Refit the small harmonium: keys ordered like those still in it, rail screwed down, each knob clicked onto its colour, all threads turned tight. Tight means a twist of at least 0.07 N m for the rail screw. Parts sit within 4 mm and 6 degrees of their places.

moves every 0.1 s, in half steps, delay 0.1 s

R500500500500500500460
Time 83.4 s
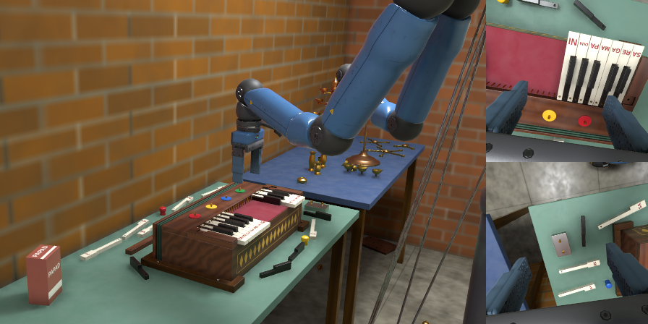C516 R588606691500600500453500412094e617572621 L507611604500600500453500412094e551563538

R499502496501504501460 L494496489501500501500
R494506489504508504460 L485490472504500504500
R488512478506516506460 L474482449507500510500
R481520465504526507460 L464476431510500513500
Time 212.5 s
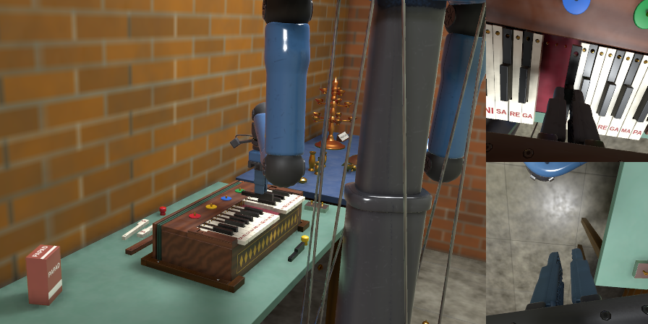C516 R616627656500600500402500521015e632589581 L518631631499600500548500588010e527587553

L500500500
hold
hold
L500506500499500499500
L497512500
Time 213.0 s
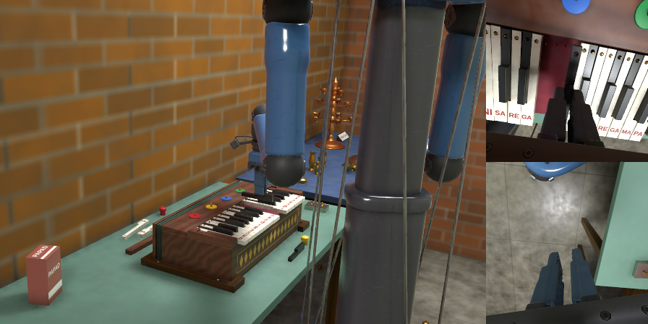C516 R616627656500600500402500521015e632589581 L518631631499600500548500588010e527587553

L499516501
L500518500
L500518500
L500514500
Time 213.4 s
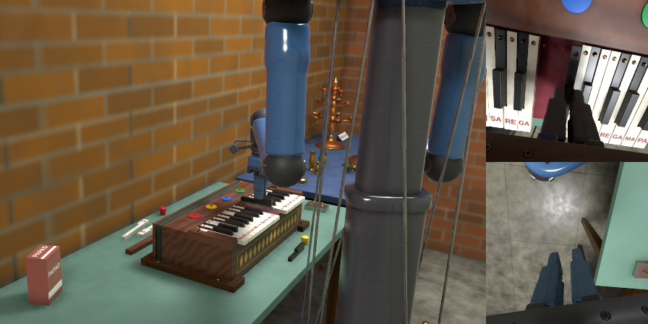C516 R616627657500600500402500521015e632589581 L518635631500600500548500588010e528587553

L499508501497498492500
L499504501494498486500
L497502503496500490500
L499502501496500496500
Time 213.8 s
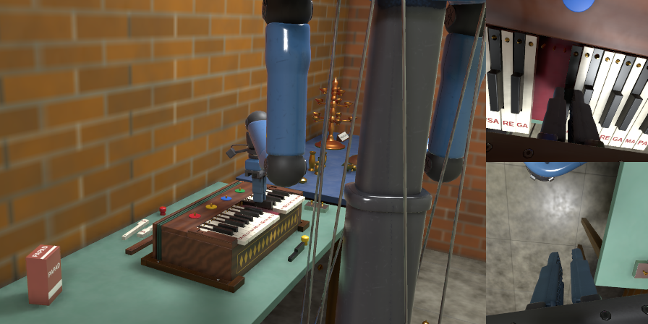C516 R616627656500600500402500521015e632589581 L518637632506600497547500588010e528588555

hold
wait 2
L500500500500500500510
L500500500500500500504
hold
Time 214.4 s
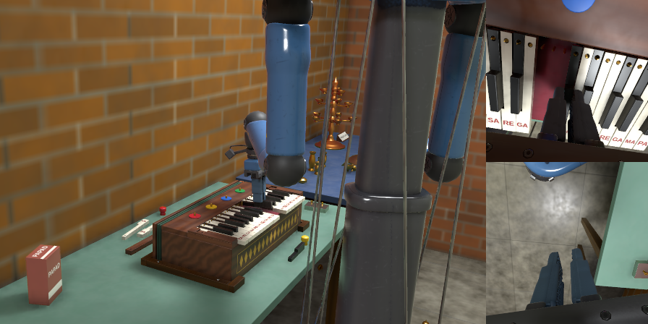C516 R616627656500600500402500521015e632589581 L518637632507600495547501588010e528588556

hold
hold
hold
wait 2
L500488500
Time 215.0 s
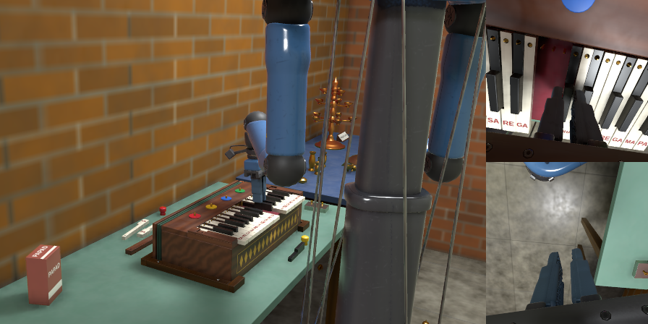C516 R616627656500600500402500521015e632589581 L518637632507600495547501588014e528588556

L499476499
L492470503500496500500
L482470507500490500512
L466480512499480501500
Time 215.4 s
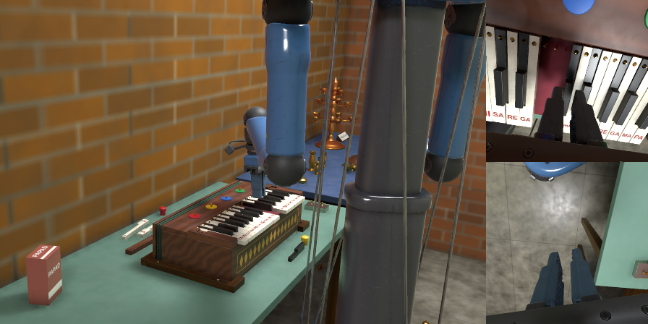C516 R616627656500600500402500521015e632589581 L517633632507600496546500589014e528588557

L454492516497472503500
L445500519499466504500
L441502521499464504500
L438502521500464503500
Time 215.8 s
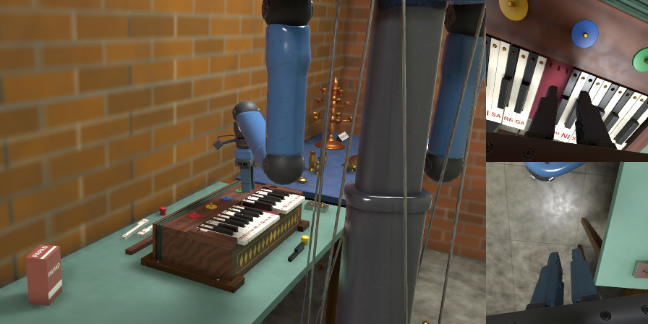C516 R616627656500600500402500521015e632589581 L508630635507600496527502596026e528589563

L439504519500464503500
L441504521499464504500
L440502522499464504500
L440502522499464504500
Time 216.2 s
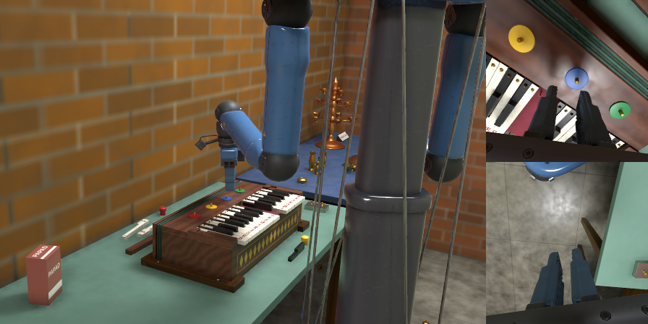C516 R616627656500600500402500521015e632589581 L494631640506600497499503600026e525589572

L441504521500464503500
L439504519500464503500
L439502519500464503500
L441502521500464503500
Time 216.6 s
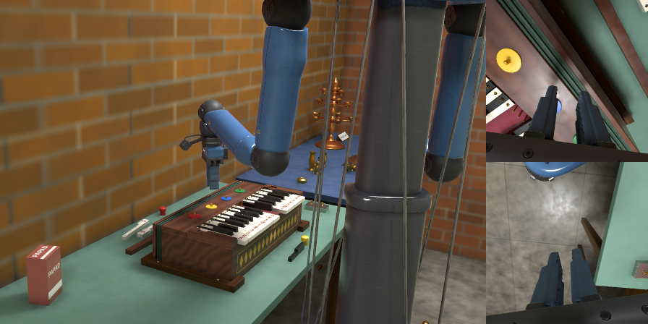C516 R616627657500600500402500521015e632589581 L480632645504600498471503596026e520589580

L441504521499464504500
L440512522499464504500
L440522522500464503500
L441534521501464501500
